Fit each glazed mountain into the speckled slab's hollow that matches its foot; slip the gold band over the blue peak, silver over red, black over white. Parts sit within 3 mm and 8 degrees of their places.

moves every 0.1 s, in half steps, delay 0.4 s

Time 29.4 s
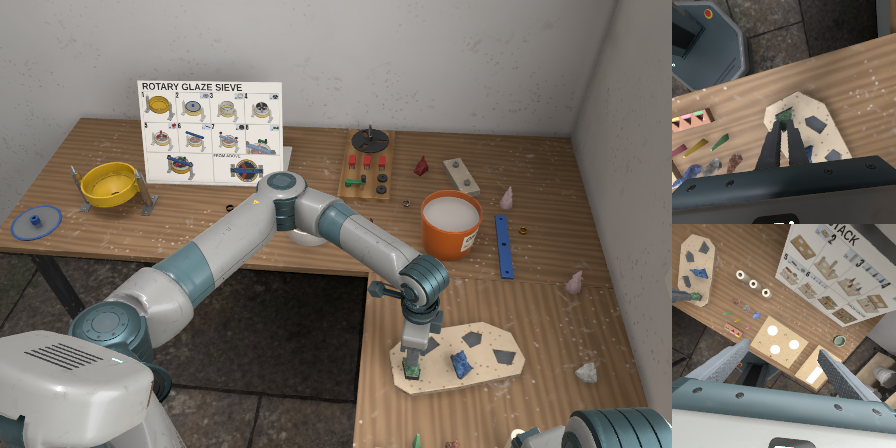C547 R555681291500600500533500406128e549637210 L534760396500600500523500597012e468695449

L497502499
L498504501
L498508501
L500510500
L499512498
L499512498
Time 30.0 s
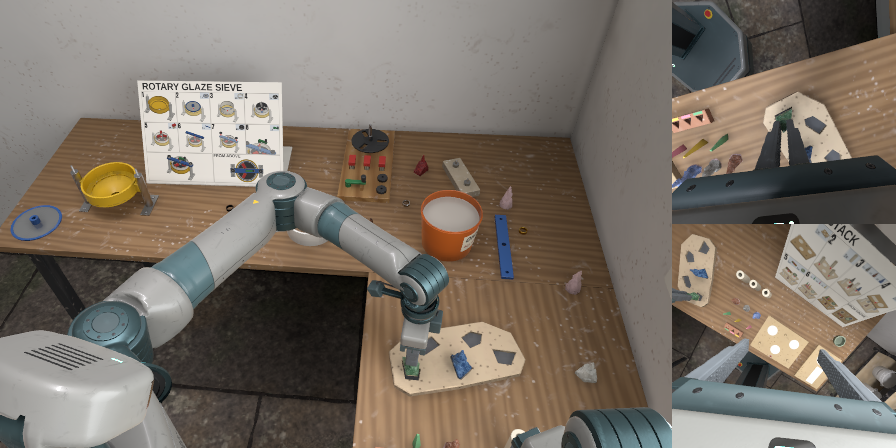C547 R555681291500600500533500406128e549637210 L534760396500600500523500597012e468695449

L499512498
L497510499
L498510501
L498508501
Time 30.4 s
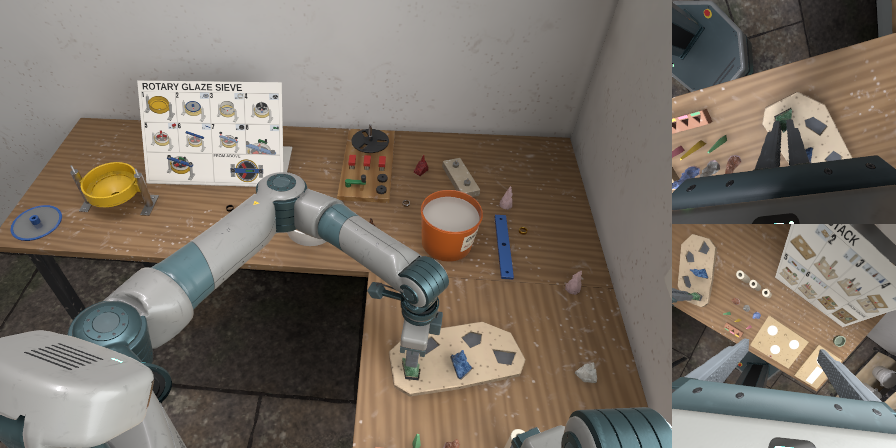C547 R555681291500600500533500406128e549637210 L534762396500600500523500597012e468696449

hold
hold
L497498499
hold
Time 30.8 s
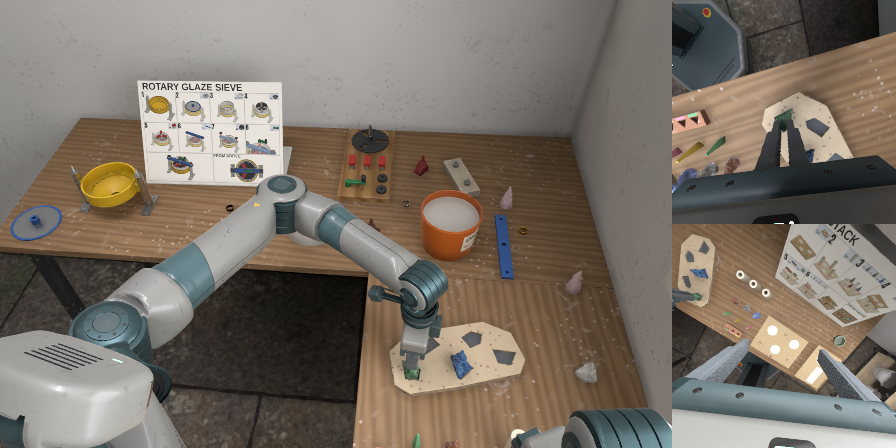C547 R555681291500600500533500406128e549637210 L534764396500600500523500597012e468697449

hold
hold
L497498499500500500518
hold
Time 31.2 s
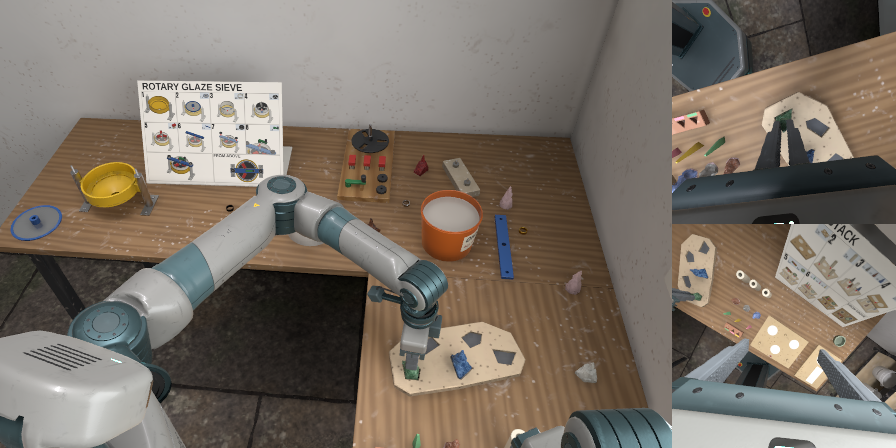C547 R555681291500600500533500406128e549637210 L534764396500600500523500597012e468697449

hold
hold
hold
L500490500500498500500
L498476501500496500500
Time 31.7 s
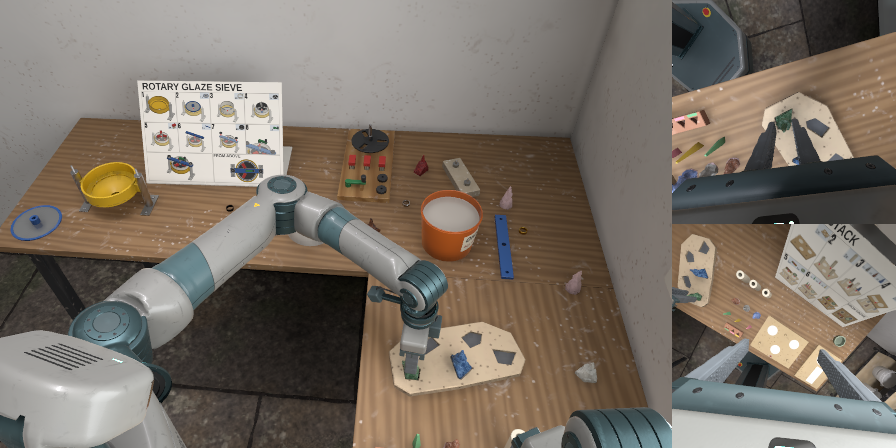C547 R555681291500600500533500406128e549637210 L534764396500600500523500597030e468697449

L497452514499488498503
L491428531499478498507
L485424565500468500500
L477436598500460500504
L473458623500454500500
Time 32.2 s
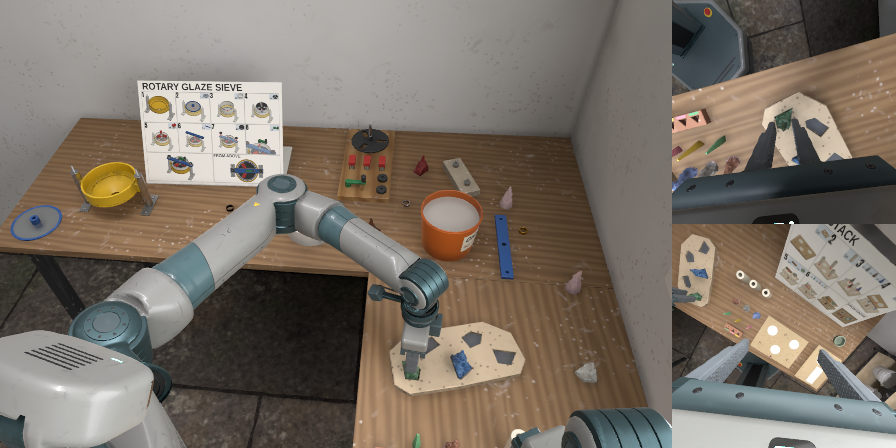C547 R555681291500600500533500406128e549637210 L534762396500600500521500598033e468696449

L470476637500452500505
L468488642500452500500e419490536
L466494643500452500505e422490533
L468494645500454500500e432488526
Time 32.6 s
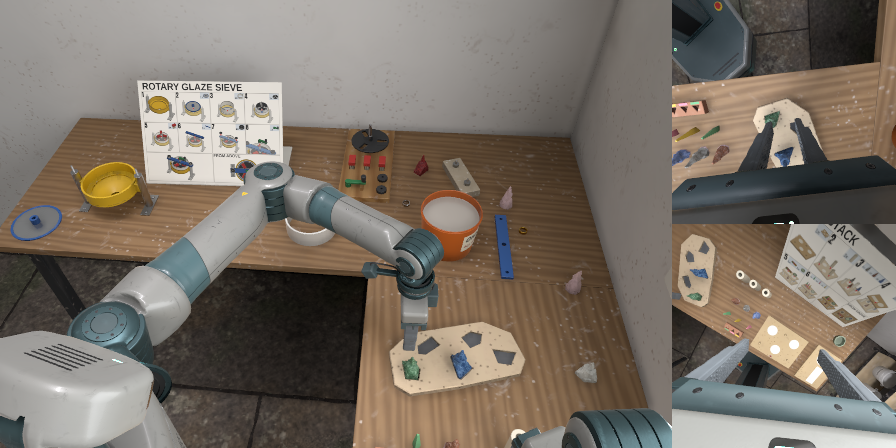C547 R555681290500600500533500406128e549637209 L532751409500600500501500600041e459690455

L468496645501454502505
L468494645501454502500
L468496645502452499504
L468496645502452499500
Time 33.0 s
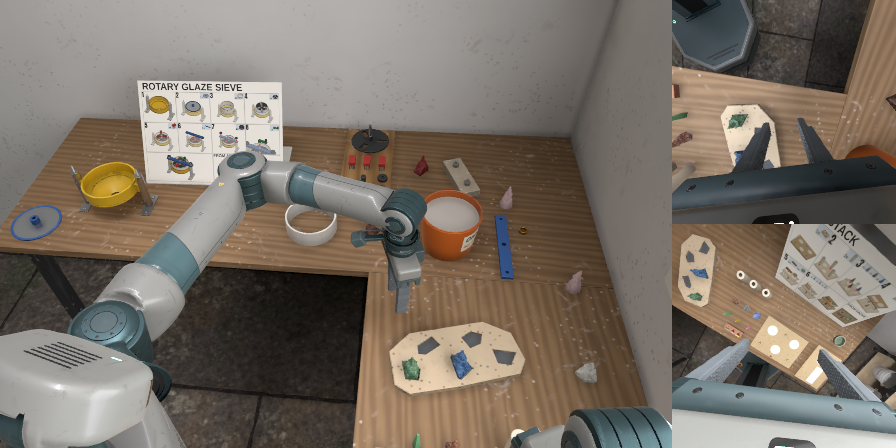C547 R555681291500600500533500406128e549637209 L527750432500600499475501597051e446689460

L468496645502452499505
L466496643503454501500
L466496643503454501504e481490504
L468496638503456501500
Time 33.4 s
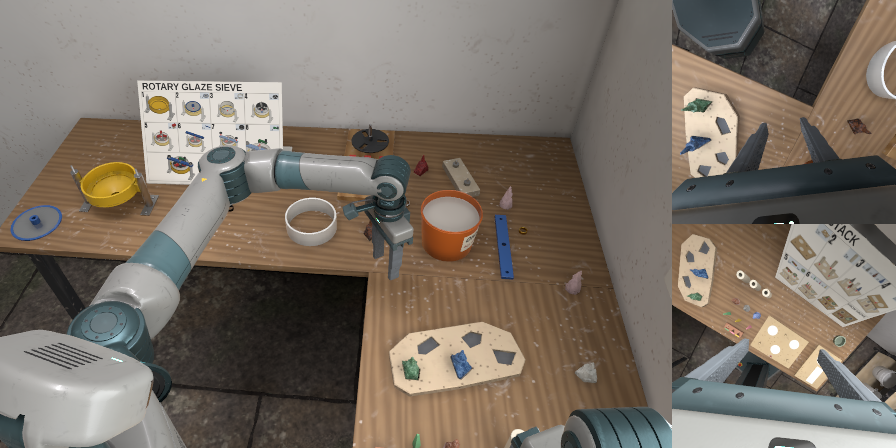C547 R555681291500600500533500406128e549637210 L522750455500600499451501587060e437688463

L473494630502458499500
L477494607502464499500
L483494577502474499500
L490496546503484501500
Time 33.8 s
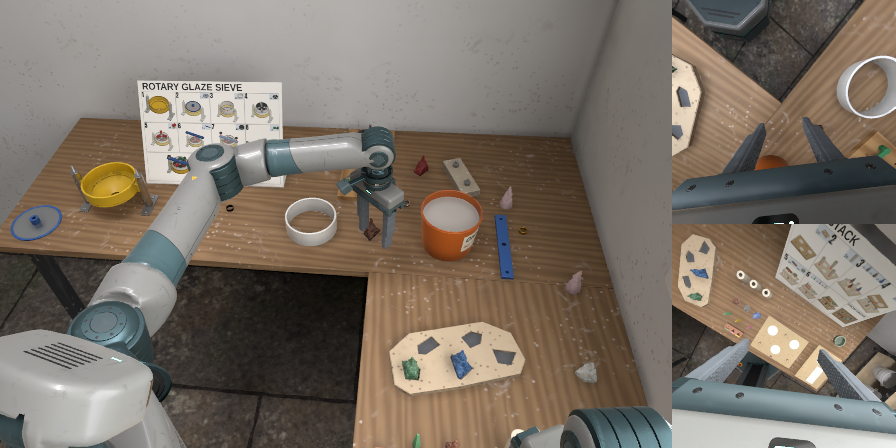C547 R555681291500600500533500406128e549638210 L517749478500600499430501572069e433687464

L494496522
hold
hold
hold
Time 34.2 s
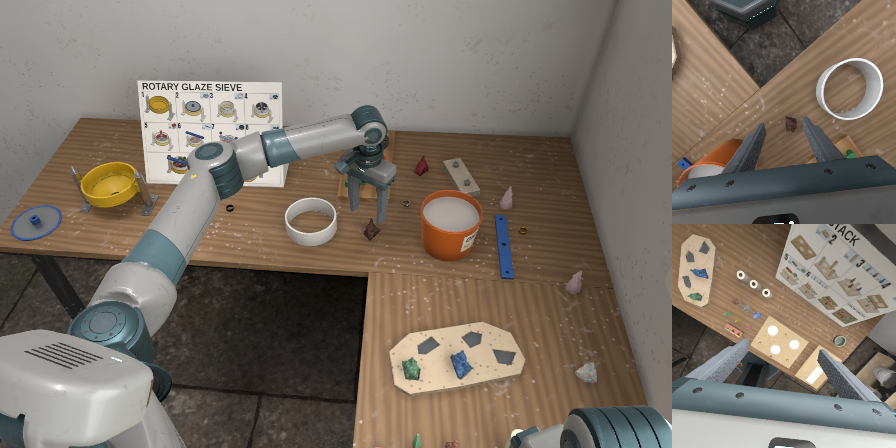C547 R555681291500600500533500406128e549638210 L514749493500600499419501559069e434687464

hold
hold
hold
hold
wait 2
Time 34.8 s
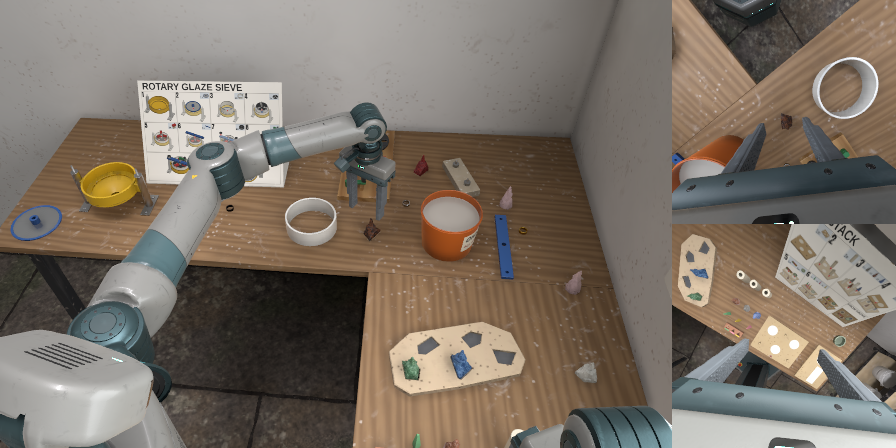C547 R555681291500600500533500406128e549638210 L514749494500600500419500558069e434686464

L500496496
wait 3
L501508502500500500497
L505520509
L512546521500500500486
L518566531502500499473
L518578531
L514578524502500499493
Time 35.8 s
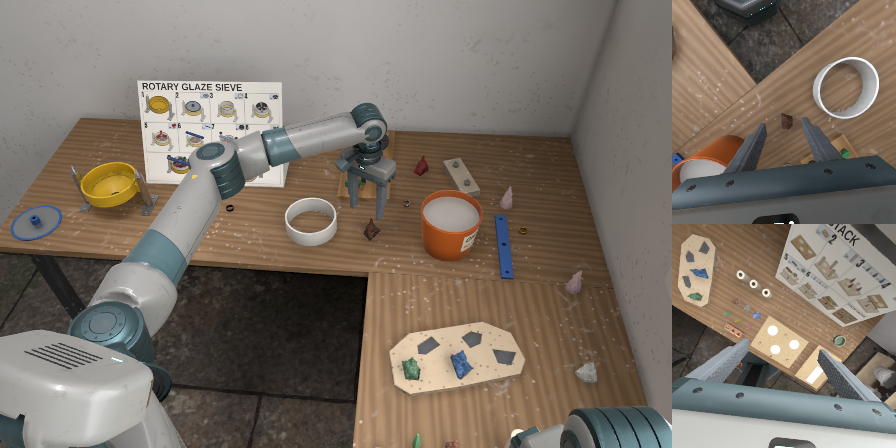C547 R555681291500600500533500406128e549638210 L514750494500600500419500558066e435687464

L506564515
L501548506
L499528503
hold
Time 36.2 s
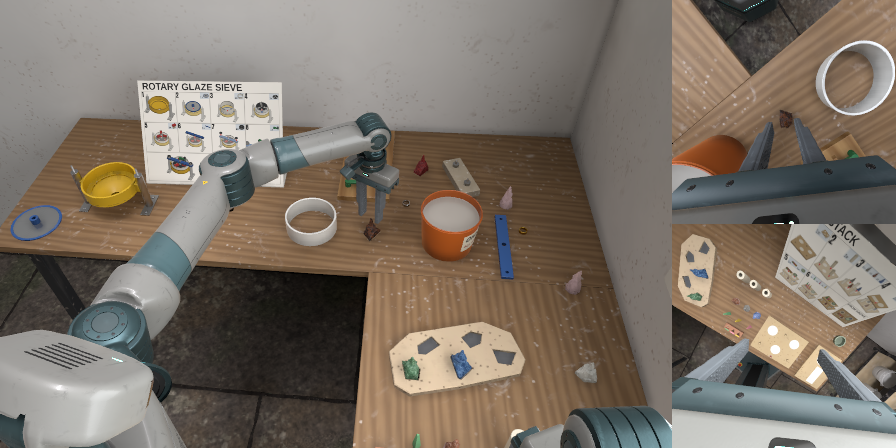C547 R555681291500600500533500406128e549638210 L517761499500600500419500558032e440692462

hold
hold
hold
L498496497500500500477
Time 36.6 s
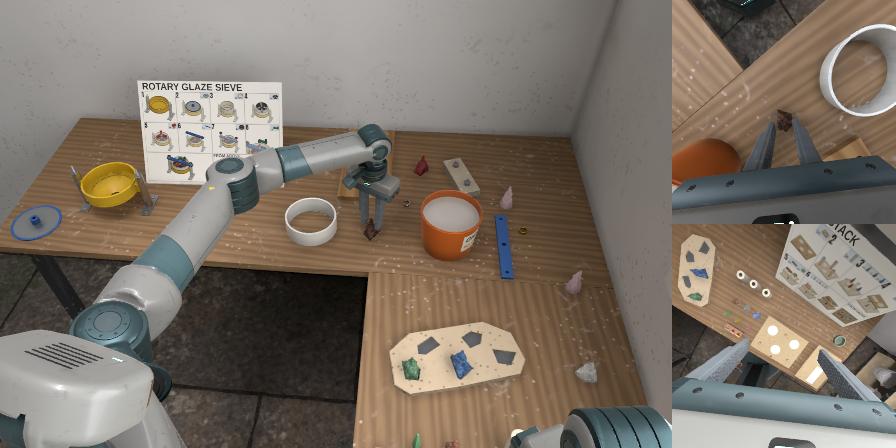C547 R555681291500600500533500406128e549638210 L518768500500600500419500558032e442695461

hold
hold
hold
hold
hold
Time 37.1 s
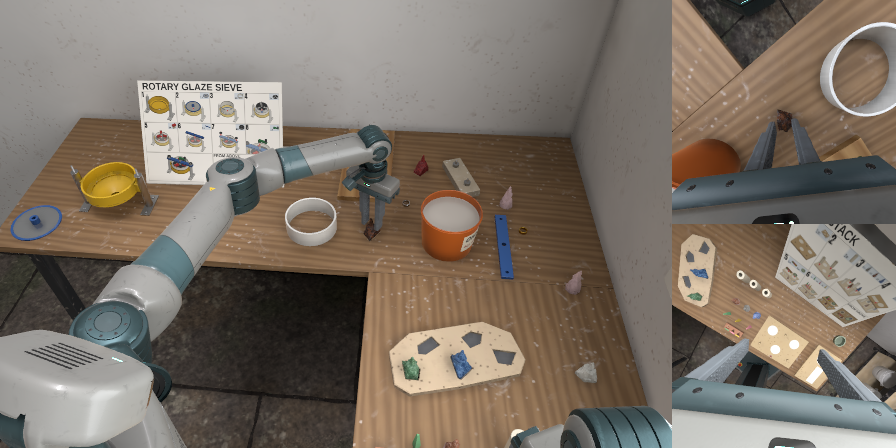C547 R555681291500600500533500406128e549638210 L518768500500600500419500558012e442695461

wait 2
L499484498500502500500
L499468498500504500500e506482499
L500436496500508500500e505466501
L500408493500512500500
L505388476500518500500
L511380456500524500500
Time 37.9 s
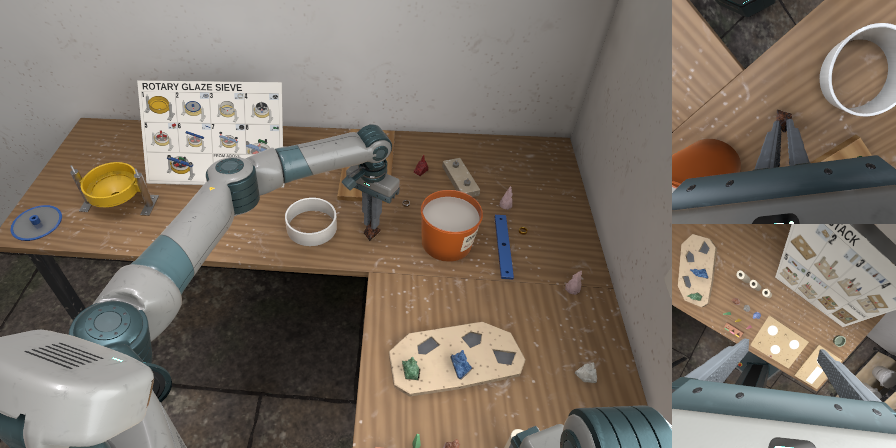C547 R555681291500600499533500406128e549638210 L518767500500600500419500559012e442694461

L522394427500530500500
L530414401500534500500
L534442382500536500500
L539464370498536501500e522488494
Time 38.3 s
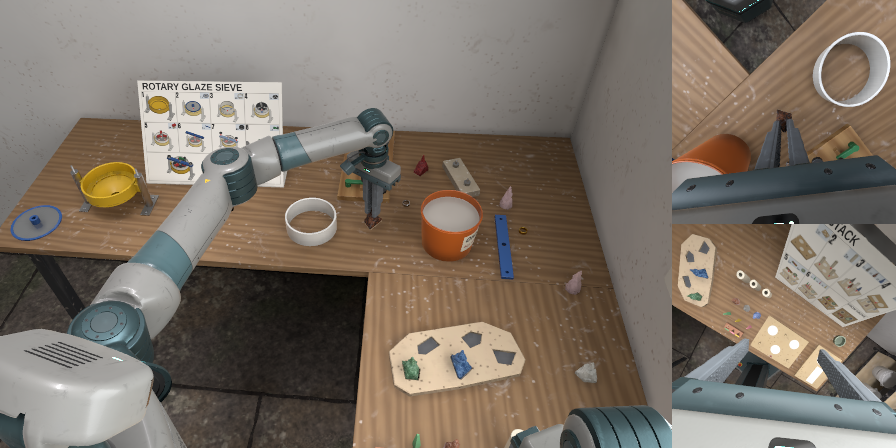C547 R555681291500600499533500406128e549637210 L519751498500600500424500566012e440687462

L539480363498536501500
L541488362498536501500
L540492360498536501500
L540494360497536499500
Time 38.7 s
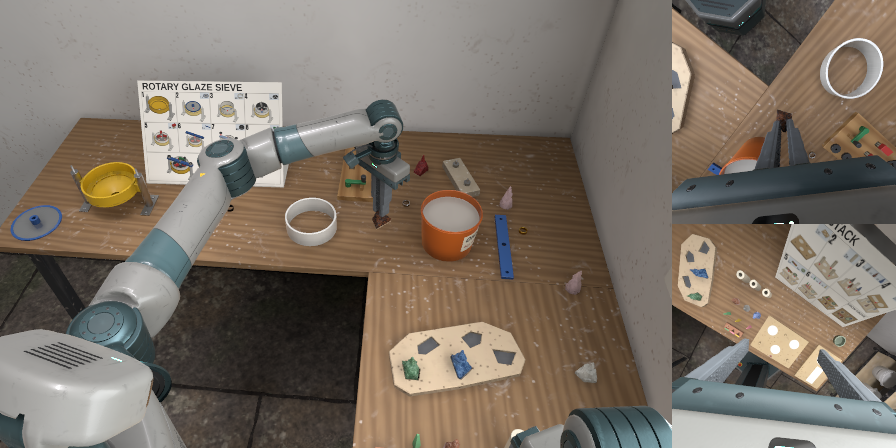C547 R555681291500600499533500406128e549637210 L524740481500600501438500579012e441683462

L542494359497536499500e556498481
L541494362500534500500
L540492367500532500500
L535492379500530500500
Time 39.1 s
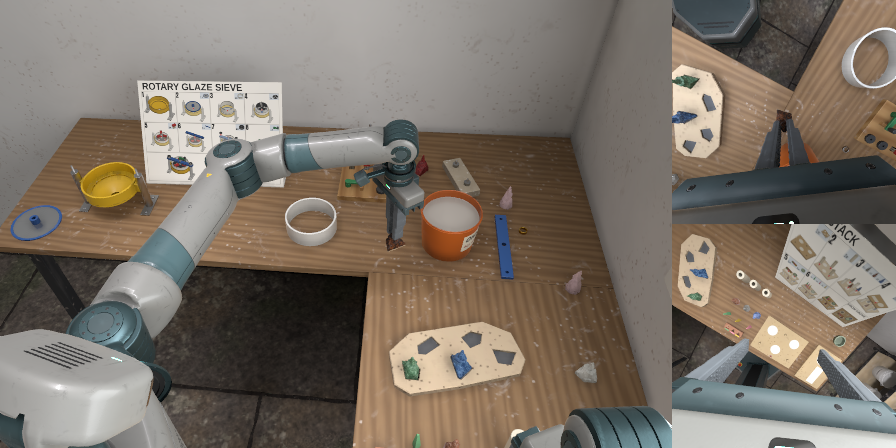C547 R555681291500600499533500406128e549637210 L531739460500600501455500589012e446683461

L528494402498524501500
L519496430497518499500
L510496459
hold
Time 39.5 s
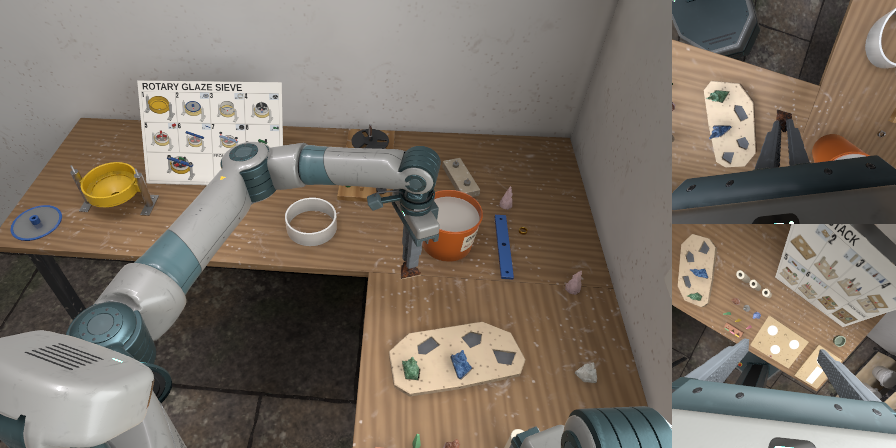C547 R555681291500600500533500406128e549638210 L538738439500600501472499596012e455683457

hold
hold
hold
hold
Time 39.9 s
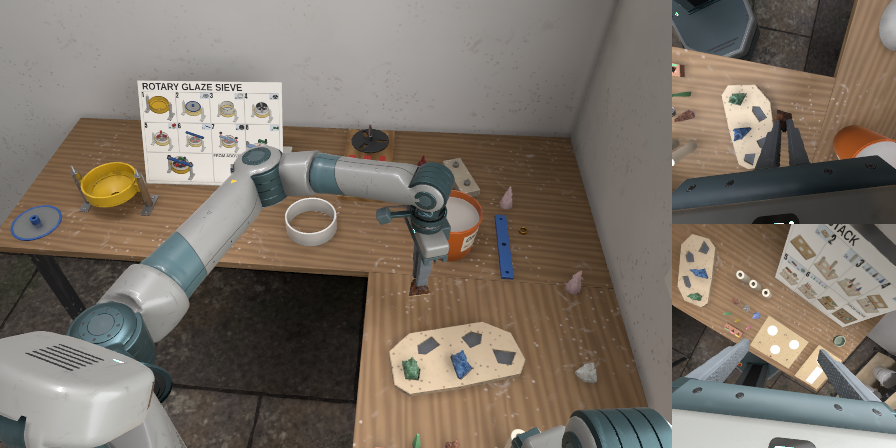C547 R555681291500600500533500406128e549638210 L540738430500600500480500598012e459683455

B502505497
B504513491
B507522485
B510530480
L496500505500500500500 B514538474
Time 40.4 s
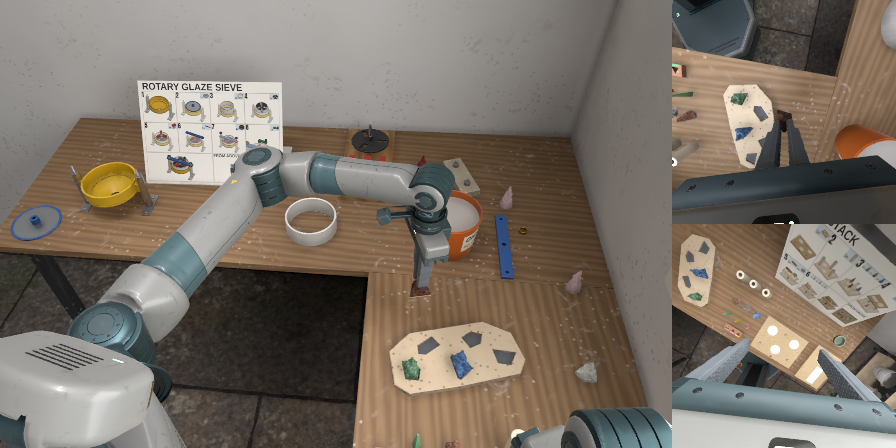C547 R555681291500600500533500405128e548638210 L541738430500600500480500598012e460683456

B517545469
B519551465
B520556462
B522560459
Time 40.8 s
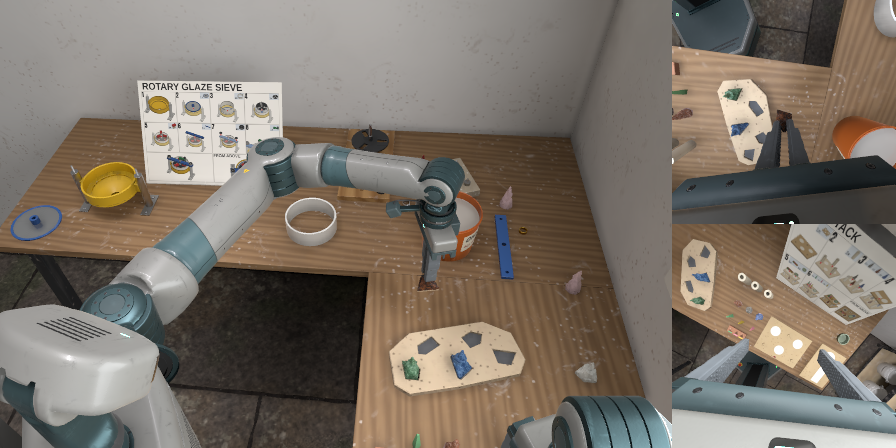C547 R553681296500600500527500404128e542638216 L547738435500600500486500599012e468683466

B523563457
B523564456
L500500500 B523564456
B524562457
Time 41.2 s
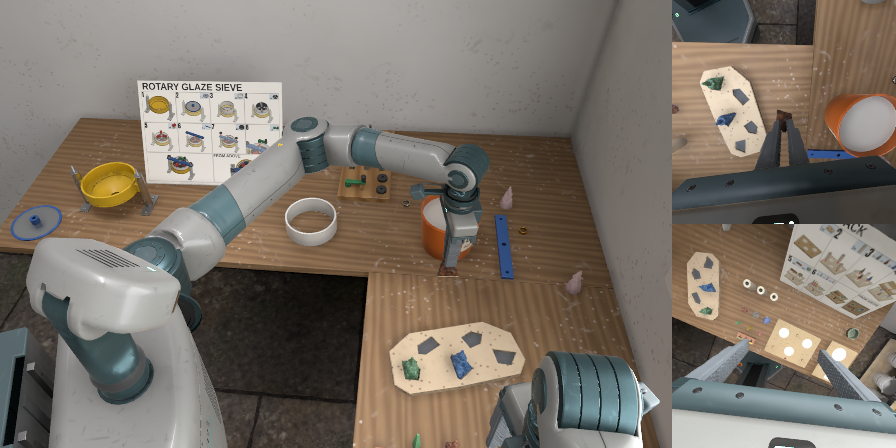C547 R551681306500600500516500401128e531638228 L561738445500600500498500600012e487683485

B523560458
B521556461
B518551464
B516545469
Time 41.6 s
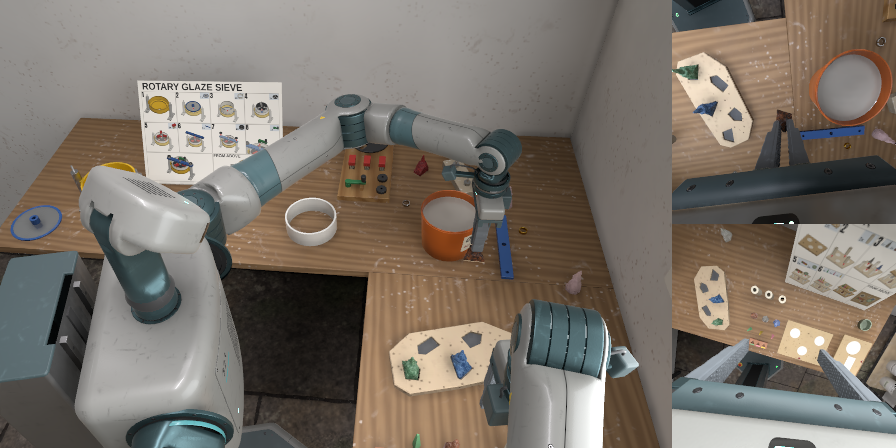C547 R550681319500600500502500400128e519638243 L579738455500600500511500599012e510683504

B513539474
B511531479
B508523484
B505514490
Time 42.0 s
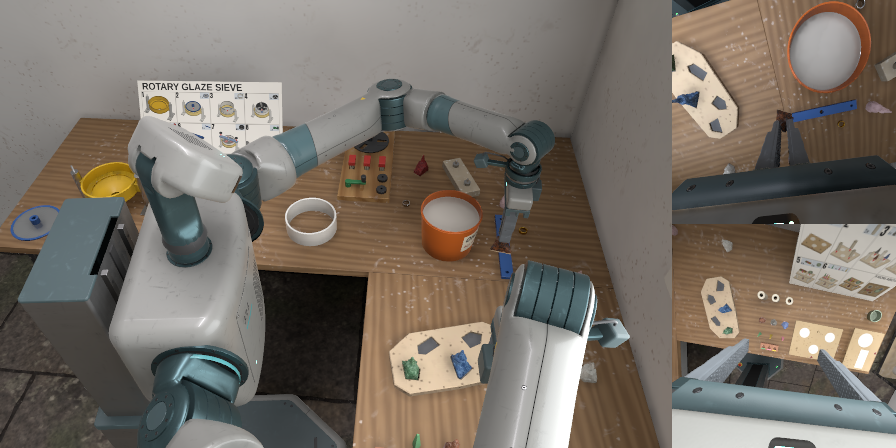C547 R550681329500600499491499400128e511638257 L594738461500600500522500598012e531683517

hold
hold
hold
hold
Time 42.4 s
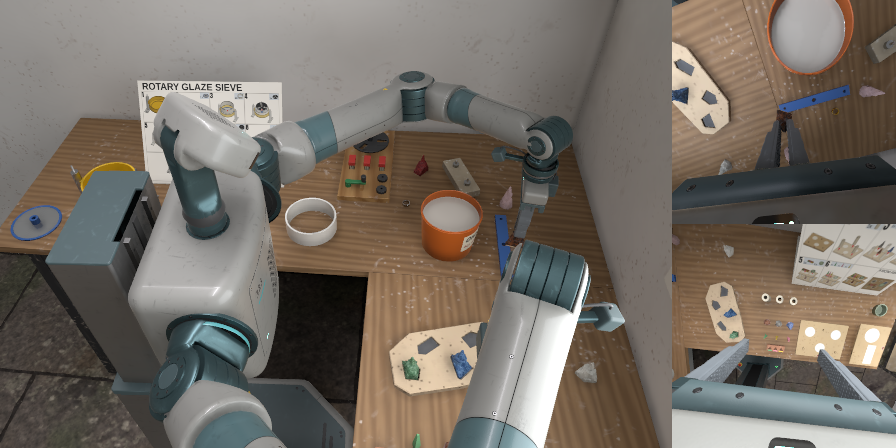C547 R551681334500600499486499401128e508638263 L602738463500600500527500596012e541683522

hold
hold
hold
hold
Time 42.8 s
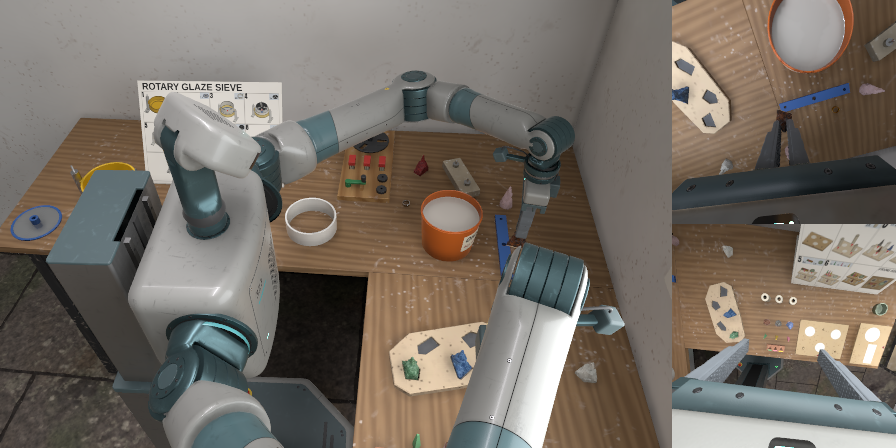C547 R550681332500600500486500401128e508638263 L601738463500600500527500596012e541683522

hold
L497498495500492500500
L496498489500484500500
L491500477500466500500
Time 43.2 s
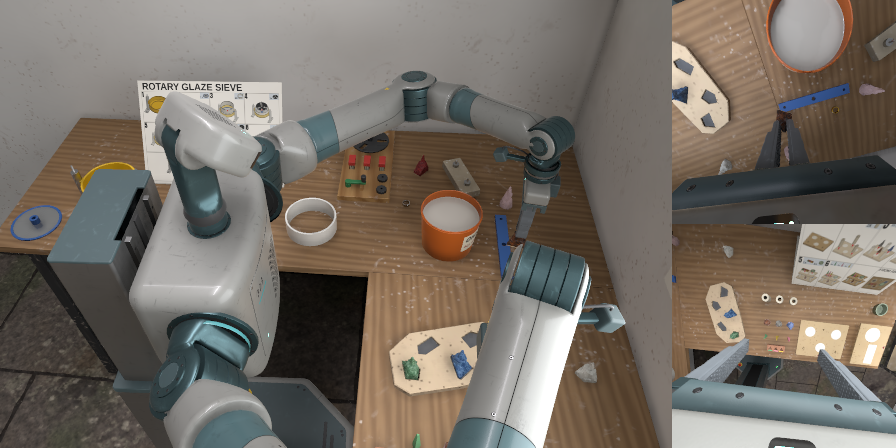C547 R551681333500600500486500401128e508638264 L602738463500600500527500596012e541683522

L488500465500450500500
L485500455500432500500
L484500446500420500500
L483500440500412500500
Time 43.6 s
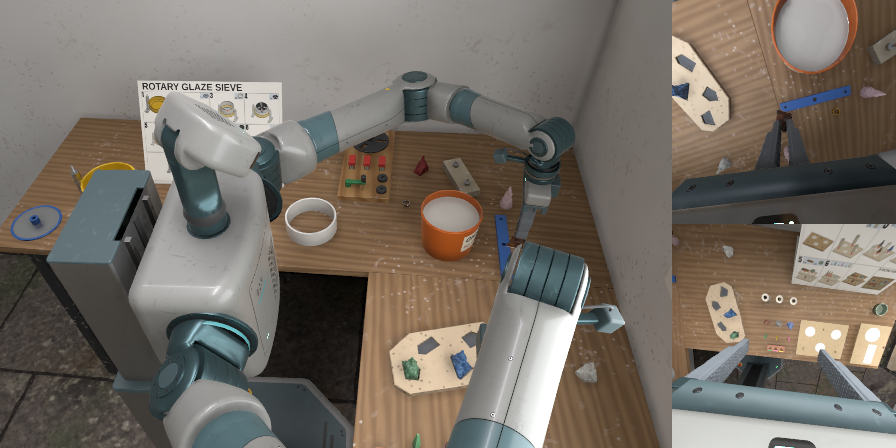C547 R551681333500600500486500401128e508638264 L601738461500600500519500598012e542683522

L481500437500408500500e524498462
L481500437500406500500
L481498437500406500500
L481500437500406500500
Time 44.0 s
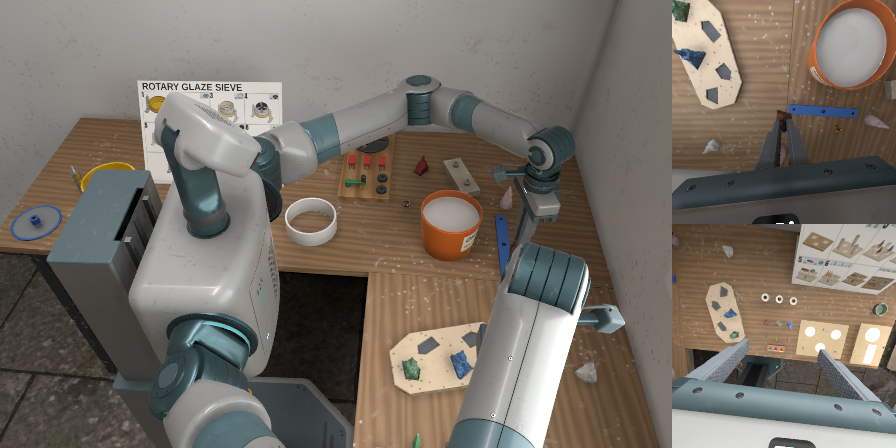C547 R551681333500600500486500401128e508638264 L599739454500600500479500598012e544684518

L481500437500406500500
L482500439500406500500
L481500437499406498500
L479500438499404498500
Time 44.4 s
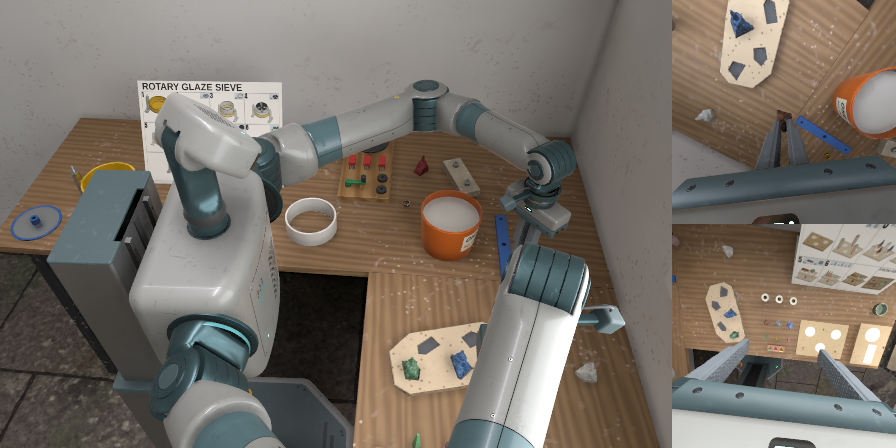C547 R551681333500600500486500401128e508638264 L597739443500600500433500575012e548684512

L479502438500404500500e520504455
L480500440498406501500e521502453
L482500439498406501500e519500454
L482502439500406500500e520502448
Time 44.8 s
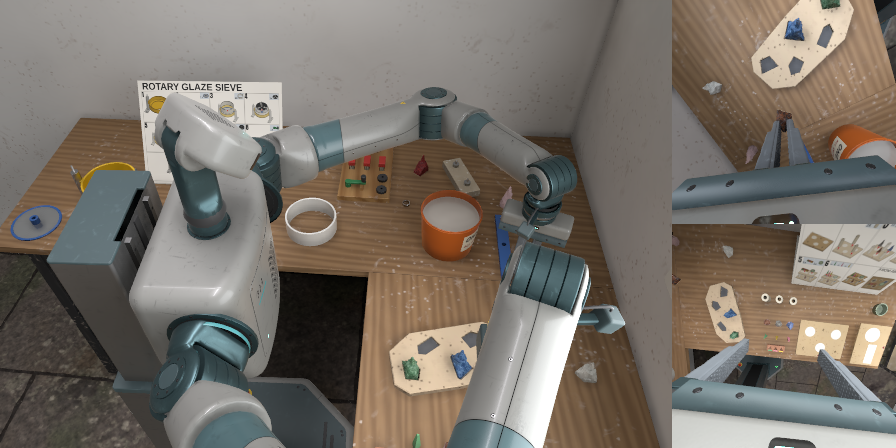C547 R551681333500600500486500401128e508638264 L594739433501600500405501532012e551685506

L481502437500406500500e518504452
L479506438500406500500e519506447
L480508440500404500500
L481514441498404501500
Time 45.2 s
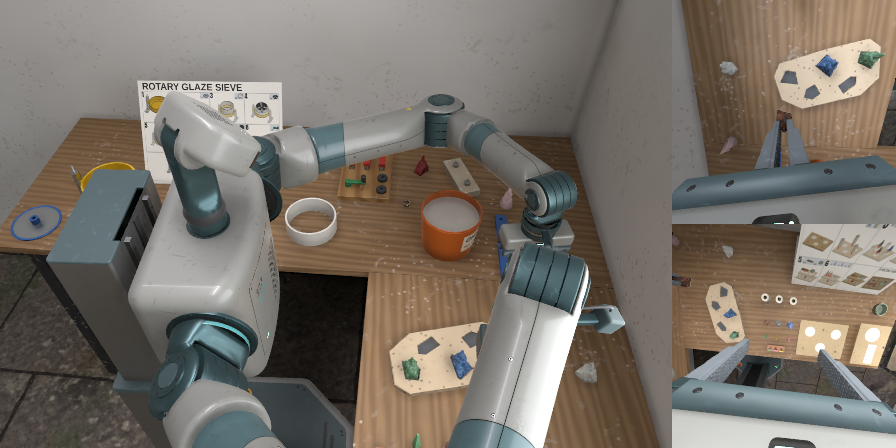C547 R551681333500600500486500401128e508637263 L591740423500600500402500480012e554685499

L483520445497406499500
L484536446499406498500
L485552451499408498500
L487574463500416500500
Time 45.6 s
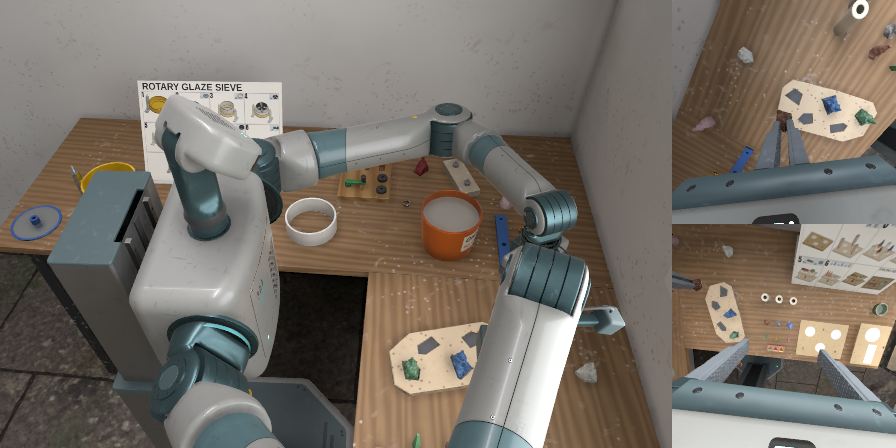C547 R551681333500600500486500401128e508638264 L589741414500600501425500434012e557686491

L491590477498428501500
L494584490500448500500
L496566498499466498500
L497538499499482498500
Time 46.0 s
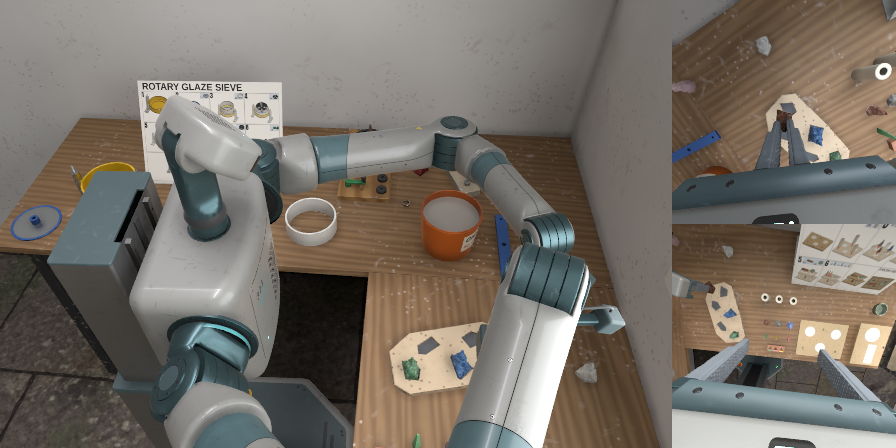C547 R551681333500600500486500401128e508638264 L587749405500600500466500406012e558691485

hold
hold
hold
hold
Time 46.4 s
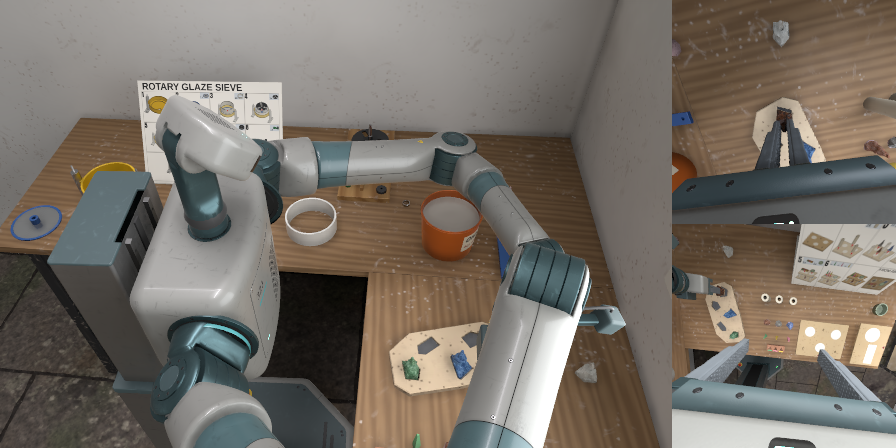C547 R551681333500600500486500401128e508638264 L586761404500600500490500401012e558699484

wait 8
L499498505
hold
hold
hold
hold
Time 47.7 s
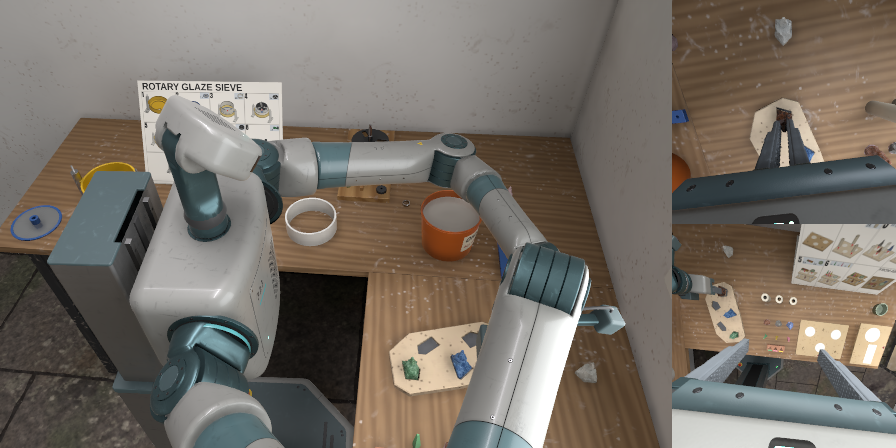C547 R551681333500600500486500401128e508638264 L586762404500600500491500400012e558700484

L498500501
L498502501
L497506499
L497508499
L497510499500502500500
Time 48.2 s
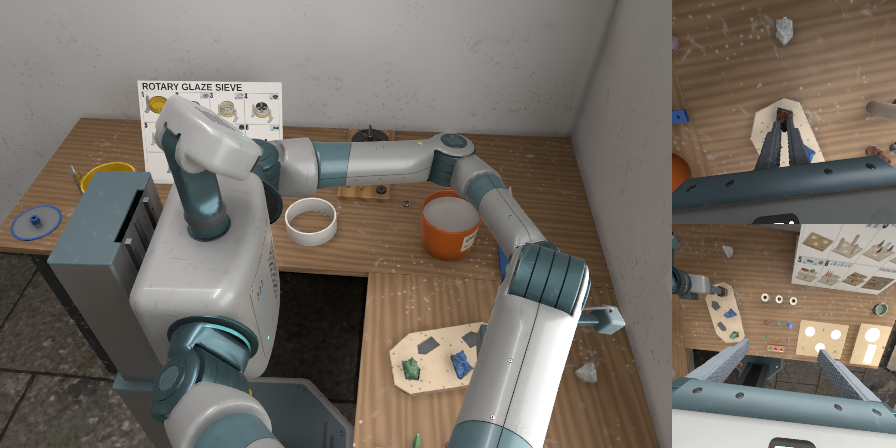C547 R551681333500600500486500401128e508638264 L586762404500600500491500400012e558700484

L498512501
L498512501
L498512501
L498510501
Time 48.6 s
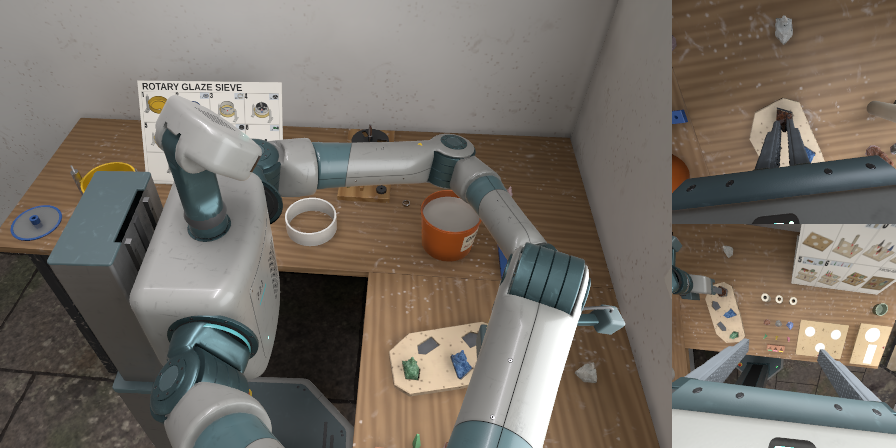C547 R551681333500600500486500401128e508638264 L586763404500600500491500400012e557701484

L498508501
hold
L498502501
hold
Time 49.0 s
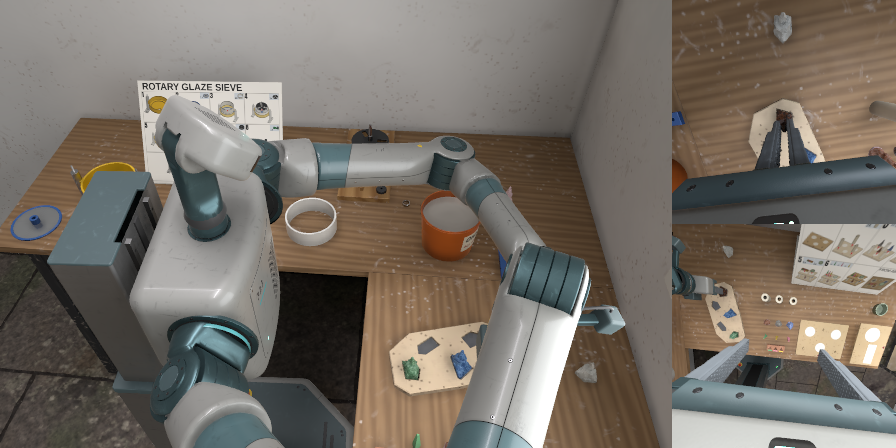C547 R551681333500600500486500401128e508638264 L586765404500600500490500401012e557702484

hold
L499502503500500500518
hold
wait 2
L497490502
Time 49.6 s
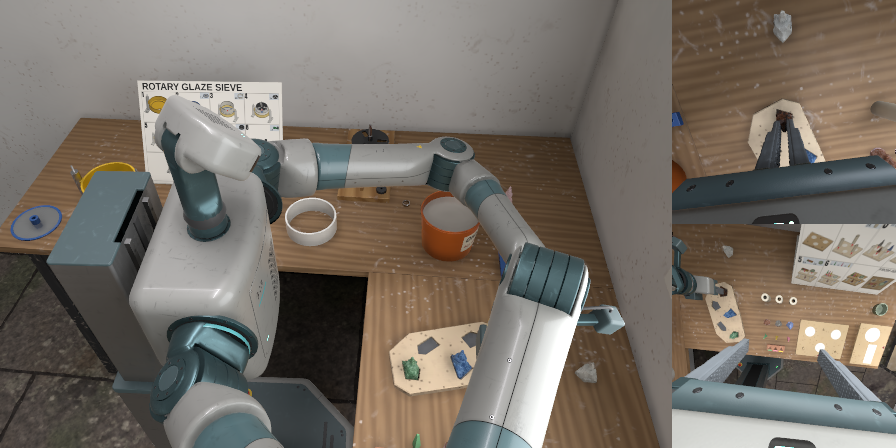C547 R550681333500600500486500401128e508638264 L586766404500600500490500401012e557702484

L498476501499500498500
L506454499499500494504
L523426496499500487500
L552416490498500480511
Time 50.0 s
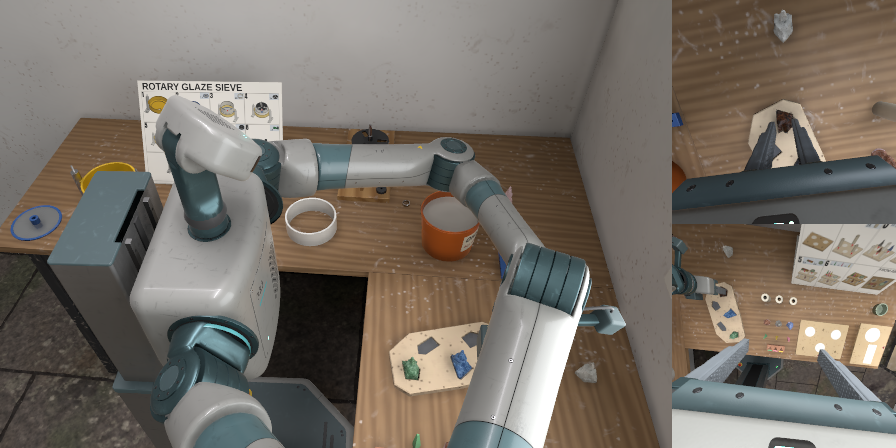C547 R551681333500600500486500401128e508638264 L586766404500600500490500401030e557702484

L588422480497500476500
L617442474497500472511e514458457
L638462469498500469500e513468448
L645476470498500469511e509480448
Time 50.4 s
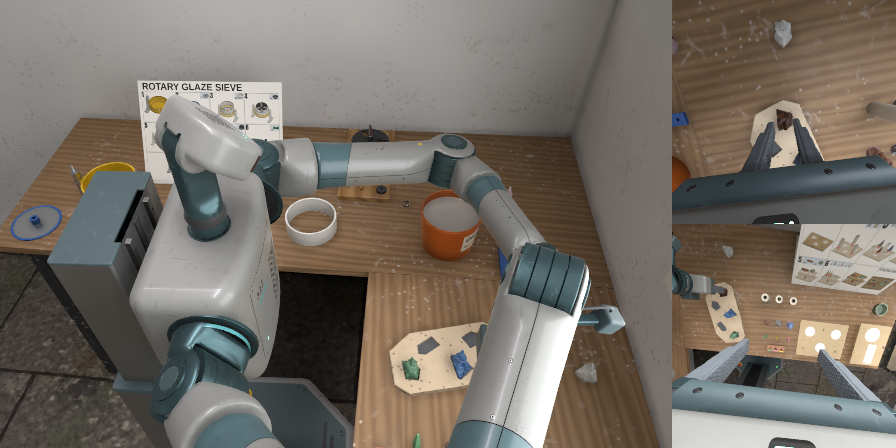C547 R551681333500600500486500401128e508638264 L588759404504600500490500401045e558697484

L642482469498500469500e509488441
L622488474497500472503e508494447
L591492481497500479500e504500460
L561494489498500485500e503498473
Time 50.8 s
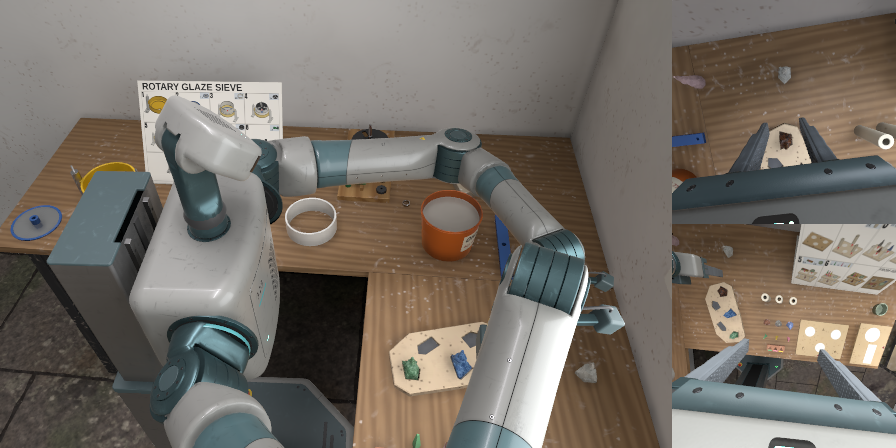C547 R551681333500600500486500401128e508638264 L607750399518598499490500401067e560691477

Le501500486
L513496499499500494500
hold
hold
